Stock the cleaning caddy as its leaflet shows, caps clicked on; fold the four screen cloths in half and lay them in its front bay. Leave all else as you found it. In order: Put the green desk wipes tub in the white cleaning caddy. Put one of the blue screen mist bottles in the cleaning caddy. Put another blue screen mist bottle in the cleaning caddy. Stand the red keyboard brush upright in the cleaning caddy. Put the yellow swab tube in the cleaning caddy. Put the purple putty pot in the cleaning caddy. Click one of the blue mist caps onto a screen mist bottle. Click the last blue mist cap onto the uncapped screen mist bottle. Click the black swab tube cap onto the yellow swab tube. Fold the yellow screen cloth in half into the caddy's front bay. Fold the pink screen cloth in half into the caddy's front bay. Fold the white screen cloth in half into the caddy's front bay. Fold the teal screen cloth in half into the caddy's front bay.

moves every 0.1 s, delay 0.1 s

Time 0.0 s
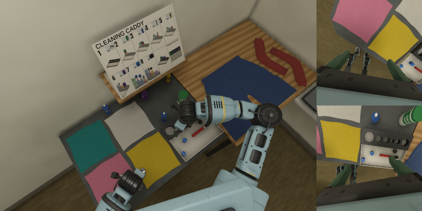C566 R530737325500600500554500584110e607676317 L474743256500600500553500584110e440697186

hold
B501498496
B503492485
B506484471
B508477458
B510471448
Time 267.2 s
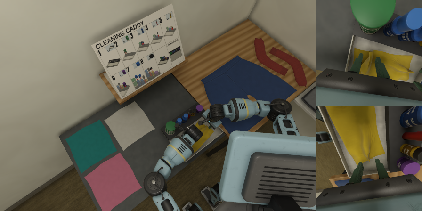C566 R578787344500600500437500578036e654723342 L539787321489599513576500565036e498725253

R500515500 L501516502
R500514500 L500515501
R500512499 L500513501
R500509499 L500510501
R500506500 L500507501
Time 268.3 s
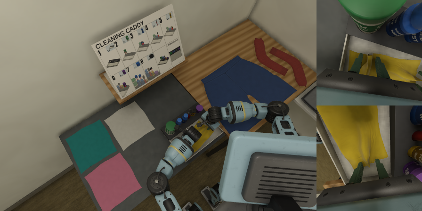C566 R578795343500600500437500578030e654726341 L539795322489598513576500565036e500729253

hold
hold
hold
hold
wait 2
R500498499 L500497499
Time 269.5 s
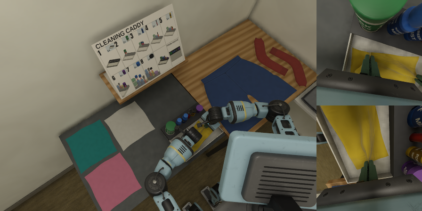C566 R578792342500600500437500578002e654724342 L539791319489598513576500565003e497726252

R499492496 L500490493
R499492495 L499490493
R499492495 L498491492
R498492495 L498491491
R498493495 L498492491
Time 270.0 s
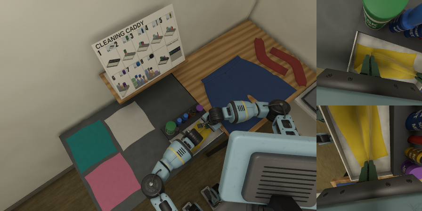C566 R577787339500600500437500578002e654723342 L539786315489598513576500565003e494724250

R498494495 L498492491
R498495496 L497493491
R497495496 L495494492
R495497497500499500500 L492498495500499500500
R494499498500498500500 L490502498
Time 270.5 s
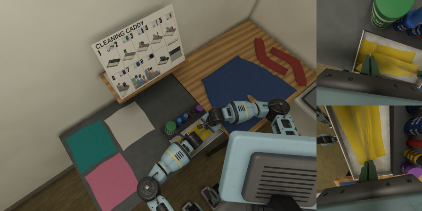C566 R575785337500600500437500577002e652723342 L537782311489598513575500566003e490723247

R494501500 L489506501500498500500
R495502501500499500500 L490507502
R496502502500499500500 L491506502
R496502502500499500500 L492505502499499500500
R497501501 L493505501
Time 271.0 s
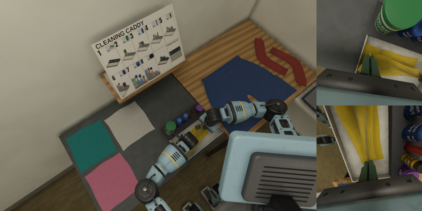C566 R572785337500600499435500576002e649723342 L532785312489599513574500567003e488724246

R499501501 L495504501500499501500
hold
R501500501500499499500
hold
hold
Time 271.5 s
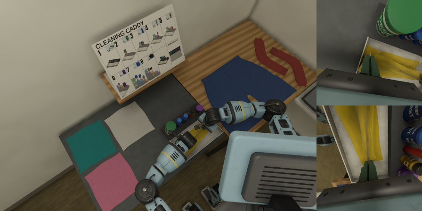C566 R572785337500600499434501575002e648723342 L531786312489598513573500568003e488725245

R501496500501501500500 L500494498501500501500
R502491499 L502487497502501502500
R502485498500502500500 L503480496503502503500
R503482497500503499500 L504476495503503504500e496484501
R503480497500503499500 L505474495504503505500e496482502
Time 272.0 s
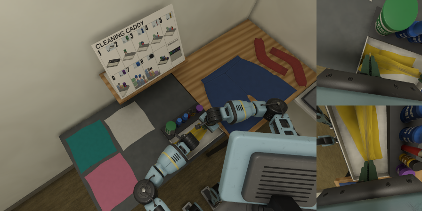C566 R572780336500600500436500577002e649721343 L532779311486597518575499566003e486721245

R502480497 L506474495504503505500
R502481497500502500500 L506474495504504504500
R502480498501503500500 L505472496504504504500
R502479497 L504474496504502503500
R501478497500501499500 L503473496504501503500
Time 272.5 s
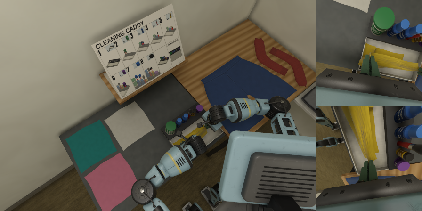C566 R573769335500600501439499580002e650717344 L535764309480594526579500561003e485713246

R500476496e498486503 L502472496503501503500
R500475497 L501472497502501502500e498481501
R500475497 L501472497502500502500
R500475497 L500473498502500502500
R500476497 L500473498502500502500
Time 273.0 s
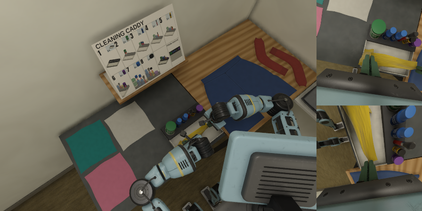C566 R573756333500600500440500580002e649711345 L536750307476592531580500561003e485705247

R499475497 L499472497503500502500
R499475497500501500500 L500472497503500502500e498477498
R499475497 L499472497503500502500e499468497
R498476496e496482501 L498473496502500502500e498470495
R495478493e493478501 L495475493502500502500e497473492
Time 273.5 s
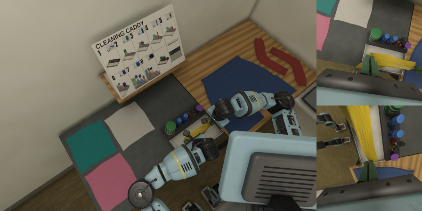C566 R572742332500600500440500580002e646704346 L535735305473589536580500561003e484692246

R489483488e487483501 L489481489e492475485
R485489484e481491500 L484488484e485484482
R482494483 L481494482e483496480
R480498482 L480499482e482501479
R480500481e476492498 L479500482e482501477
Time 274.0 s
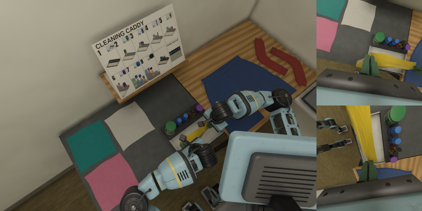C566 R564737323500600500440500580002e636698345 L527729297472589537580500561003e477685236

R480501481e478487497 L479500481
R480500482e477489496 L480500481499500500500
R480500482e477494496 L480500482
R480501482 L479500482
R480500482 L479500482
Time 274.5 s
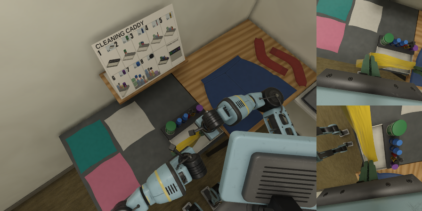C566 R553737313500600500440500580002e623694343 L516728287472589536580500560003e468687223

R480499481 L480500481
R481500481 L480500481499500499500
R480500482 L480500482
R480501482 L479500482
R480500482 L479500482
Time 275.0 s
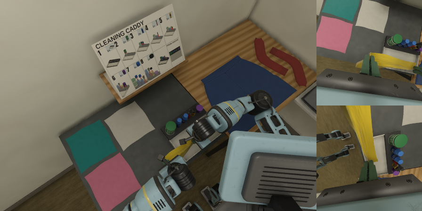C566 R543737303500600500440500580002e610694339 L505728278473589536580500561003e462689207

R480500481 L480500481499500500500
R480501481501500500500 L480501481e494501468
R480502482 L480502482
R480503482e479496487 L480504482
R481506482 L480506482
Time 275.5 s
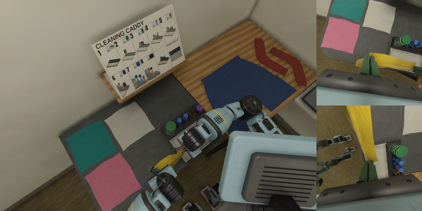C566 R532738293501600501440500580002e597693332 L494729268473590535580500560003e459691190

R481509482 L481508482
R482512484 L483511484
R487514488 L486514488
R491515492 L491516492
R496513496 L496513496
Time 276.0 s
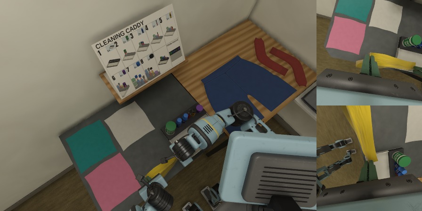C566 R524744285501600501440500580002e589696326 L486736260473590535580500560003e459696177

R499510499 L499510499
R500506500 L500505500
L500502500500500499500
hold
hold
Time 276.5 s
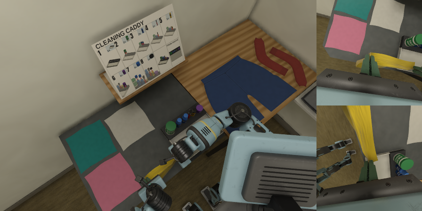C566 R524747285500600501440500580002e588697326 L486739260474590535580500561003e459698175

hold
R501500501
hold
R500500500
hold
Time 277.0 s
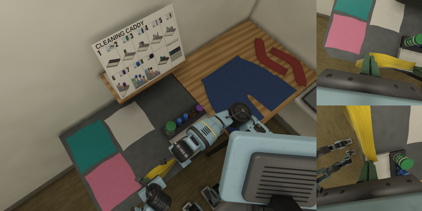C566 R524747285500600500440500580002e589697326 L486739260474590535580500561003e459698175

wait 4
R503501502 L502501502
R505503505 L505503505
R506507508 L507506508
R506509509 L506508509
R502510509501499502500 L502510509500501501500
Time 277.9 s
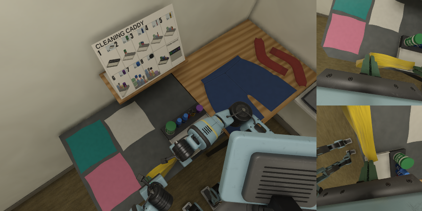C566 R526749287500600501440500580002e591699328 L488740262474590535580500561003e459698180

R498511509502499503500 L498511509
R495512507503500502500 L496512508
R494511507503500502500 L494512508
R493511507503500502500 L493512508
R493511507503500502500 L493512508
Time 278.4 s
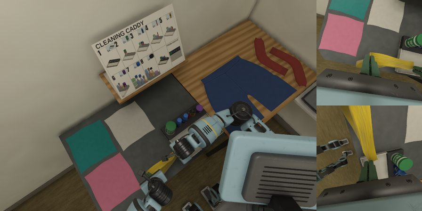C566 R524755291496600505440494579002e592701329 L486747267473590535580501560003e458702183

R493511506503500502500 L493512507500500499500
R493510506504500502500e497500498 L492512507
R493510507504500502500e497499498 L492511507
R493510507504500502500 L492511507499500499500
R493510507503501501500 L492511507
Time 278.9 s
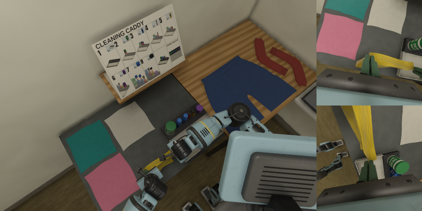C566 R520760295493599511440487579002e591702328 L482753271474590535580500560003e458704184

R492510507503501501500 L492511507
R492509507504500502500 L491511508499500500500
R492510506504500502500 L491511507
R492510506503500501500 L492511507499500499500
R492510506503500501500 L492511507
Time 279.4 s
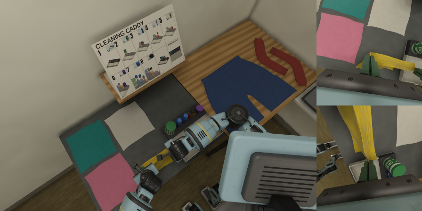C566 R516766298491598517441481578002e588705326 L478759274475591532580501560003e459707186

R492510507504500502500 L492511507
R493510506504500502500 L492511507499500499500
R493509507504500501500 L492511508
R492509507503500501500 L491511508
R492510506503500502500 L491511507499500500500
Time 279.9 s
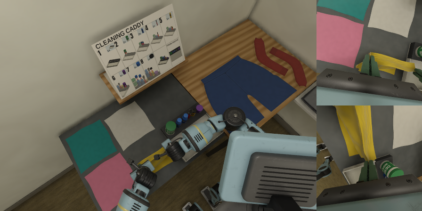C566 R512771302489597524441474577002e586707324 L473765278476592531580500560003e459710189

R492510506504501502500 L492511507499500499500
R493509506504501501500 L492511507
R492509507504500501500 L492511507499500499500
R492509507503500501500 L492511507
R492509507503501501500 L492511507499500499500
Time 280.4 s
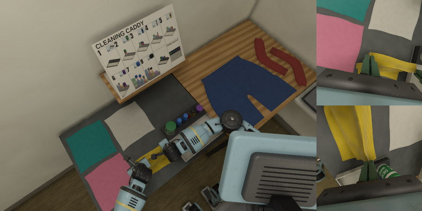C566 R508777305487595530443468576002e584710321 L469771282478593529580500560003e459712192

R493508507504501501500 L491511507499500499500e501501508
R493509506504500501500 L491511508499500499500
R492509506503500501500 L491510508499500499500
R492509507503501500500 L492511507498500499500
R492508507504501500500 L492511507
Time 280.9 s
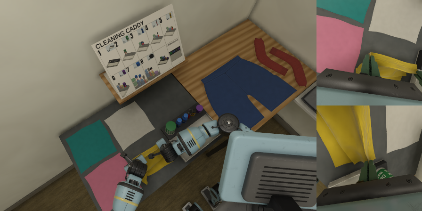C566 R504781309486593535444463574002e581712317 L464777286479594527580500560003e460714196

R492508506504501501500e493501492 L492511507499500499500
R493508506503501501500 L491511507499500499500
R492508507503500501500 L491511508499501499500
R492508507504500501500 L491511508499500499500
R492508507504501501500 L492511507499500499500
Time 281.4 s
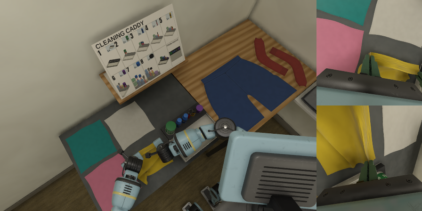C566 R500786312486590541445458572002e577714313 L459783290481595525580500560003e461716201

R493508506503501500500 L492511507498500499500
R494508507503501500500 L492511507
R495508508503500501500 L494511509499500499500
R496509509503500501500 L495512509499500499500
R498509509502500501500 L498511510499500499500
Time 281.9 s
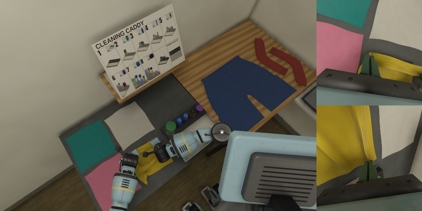C566 R496790316486587546447454571002e575718309 L456789294483596522580500560003e463719207

R501508510502500501500 L500511511499500499500
R503507511 L502511512
R503507510501500501500 L503511511499500500500e506502515
R503506510 L503509509499500500500
R503506509501500501500 L502507509499500499500
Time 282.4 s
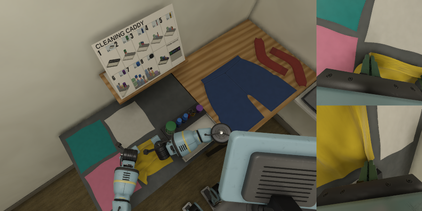C566 R497795321484586549447451569002e577720310 L456795300484597520580500560003e466721214

R502505506 L502507506
R501503504 L501505505
hold
hold
hold
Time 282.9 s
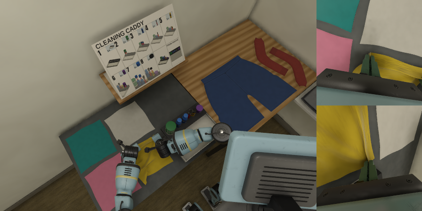C566 R498796324484585549448450569002e577721311 L457798302485597520580500560003e467723217

hold
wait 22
R500499500501501500528 L500499500500500500527
R500498500 L500498500
R500497500500500500500 L500498500
L500498500
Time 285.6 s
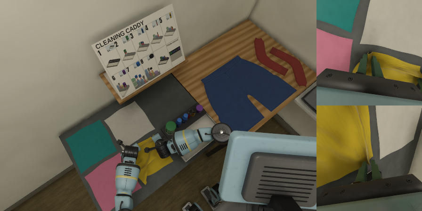C566 R498796324484585550448450569028e577720311 L457797302485597520580500560028e467722217

R500499500
hold
hold
R500497499499500500500 L501492499499500500503
R501494498498499499503 L502484497499501500506
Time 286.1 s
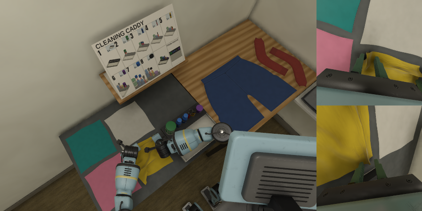C566 R498795324484586549448450569030e577720311 L457796302485597519580500560033e467722217

R501492496497499499500 L503479495499504500500
R501491495497500499500 L504481492499507499500
R501490495497500499500 L504486492498512500500
R502490494496499498500 L504493492497516500500
R502491494495499498500 L505495492496518500500
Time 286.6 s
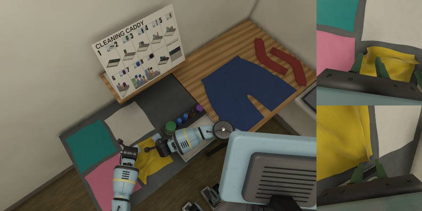C566 R498790321485589544446456571033e578717313 L459788299488598519589502546036e465718213

R502492494495499498504 L505495492497518500504
R502494493495500498500 L504496491497518501500e497493494
R503495493495500498500 L504496490497518501500e497493494
R503495494494500498500 L505496491497518500500e497494494
R503496494494500498503 L505497490497518500500
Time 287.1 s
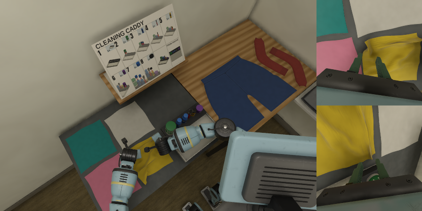C566 R500787318488593535444465575037e579715315 L461785294493599516599504514040e463715209

R503495493494499498500e501495503 L504496490497518501500
R503495492494499498500 L505495491497518500504
R503495493494500498500 L504496490496518500500
R503496493494500498503 L504496490496518500504
R503496493494500498500 L504496490497518501500
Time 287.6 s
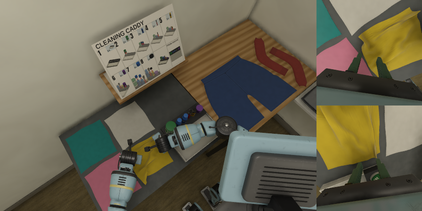C566 R501784314492597524442476578043e580714316 L464783289497599511598505480044e462713206

R503495492494499498500 L504496491497518501500
R504495492494499498500 L505496491497518500500
R504495493494500497504 L505496490497518500503
R503495493493500497500 L504496490497518500500
R503495492493500498500 L503496490497518500500e498492496
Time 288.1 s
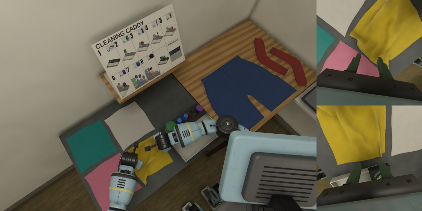C566 R503781310496599512441488579047e580714317 L466781283499600506585504448047e461712204

R504496493494500498500 L504496491497518501500e499494499
R503495493495499498500 L504496491497518501500e499496497
R503495493495499498500 L504496491497516500500
R503496494495500498503 L502497491497514500503
R502497495496500499500 L502498494498511500500
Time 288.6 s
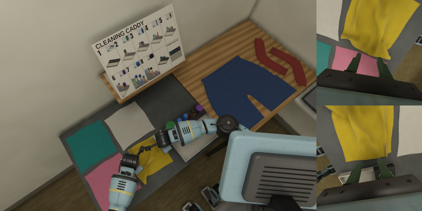C566 R505779306499600502440498580050e581714318 L468779279500600501565501424048e460709202

R501499497498500499500 L502499496499507500500
L501499498499503500500
R500500499499500500500
hold
hold
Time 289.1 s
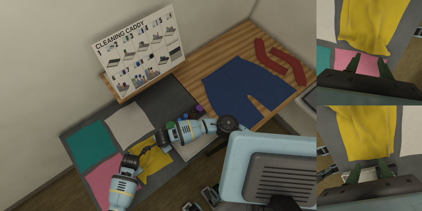C566 R505778305500600500440500580050e581714318 L468778278500600500560500420050e460709202

hold
hold
R500505502 L500505501
R499510503 L500511503
R498516505 L499518504
R497520506500499499500 L498521505
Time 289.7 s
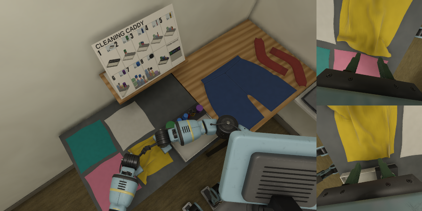C566 R505782306500600500440500580050e581716317 L468783279500600499560500420050e461711203

R497522506 L498522505501499500500
R498522506 L498523505
R498522507 L498523505
R498522507500499500500 L498522506500499500500e504507509
R498520505 L499520505
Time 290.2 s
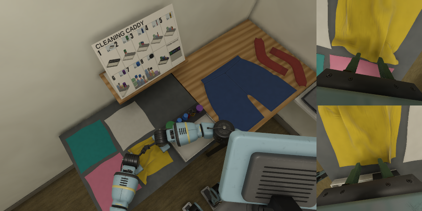C566 R504794310501600499439501579050e579722312 L467795281500600500561500421050e463717207

R498517502 L499517502
R499513501 L500514500
R500508500 L500509500
R500504500 L500505500
hold
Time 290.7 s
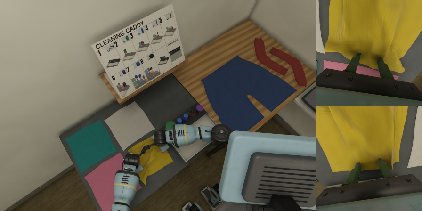C566 R503800310501600499438501579050e577725309 L467801282500600500561500421050e464720209

R500500500
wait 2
R500501500 L500501500
R500503500 L500503500
R500504500 L500504500
R500503500 L500504500
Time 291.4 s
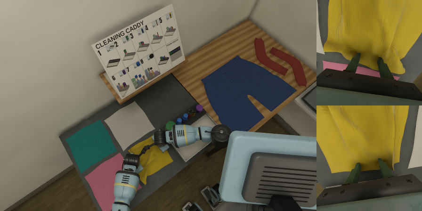C566 R503801310501600499438501579050e577726308 L467801282500600500561500421050e464720209

R499503500
R499504500
hold
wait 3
L500503500
R500503500499500500500
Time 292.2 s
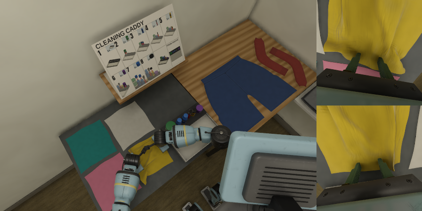C566 R503802310502600499438501579050e577726308 L467801282500600500561501421050e464720209

hold
hold
L500504500
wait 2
R499503500500500500493 L500504500500500500493
L500503500
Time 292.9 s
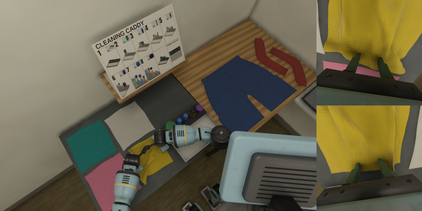C566 R503802310502600499438502579049e577726308 L467802282499600501561501421046e464720209

hold
L500504500
R500503500500500500495 L500504500500500499495
hold
hold
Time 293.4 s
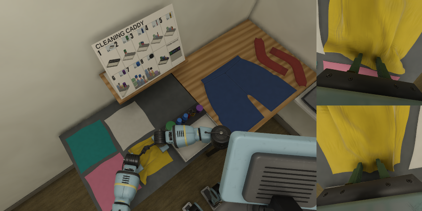C566 R503802310502600499438502579039e577726308 L467802282500600501561501421040e464720209

hold
R500504500500500500494 L500503500499500500494
hold
R500503500 L501504500
hold
R499503500500500500495 L501504499500500499495
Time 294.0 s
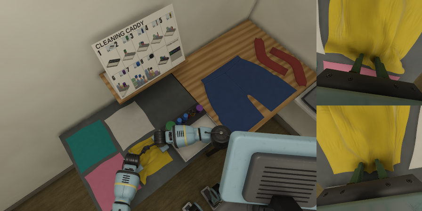C566 R503802310502600499438502579034e577726308 L467802282499600500562501421034e464720209

hold
hold
hold
R499504500500500501494 L501504499500500500494
hold
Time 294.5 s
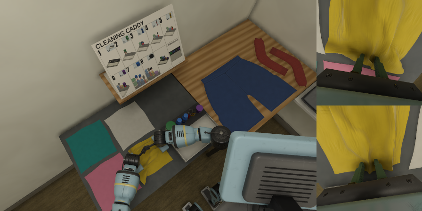C566 R503802310501600499438502579024e577726307 L467801282499600501562501421024e464720209

R500503500
L501504500499500499500
R499503501500500500495 L501504500499500499495
hold
hold
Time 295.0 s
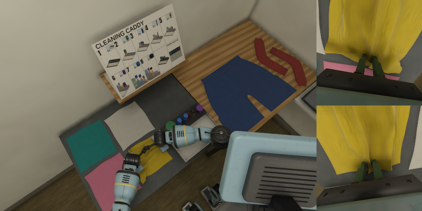C566 R503802310501600499438502579019e577726307 L467801282499600500562501421020e464720209

hold
R499504501500500500494 L501504499500500499494
hold
R500503500
hold
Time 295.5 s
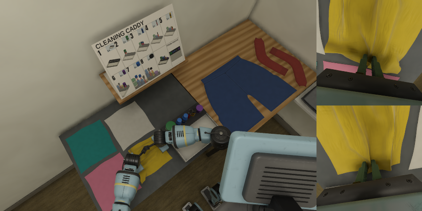C566 R503802310502600499438502579014e577726307 L467802282500600501562501421014e464720209

R499503500500500500496 L500505500499500500495
hold
R499504500 L500504500
hold
R499504500500500500496 L500504500500500500497
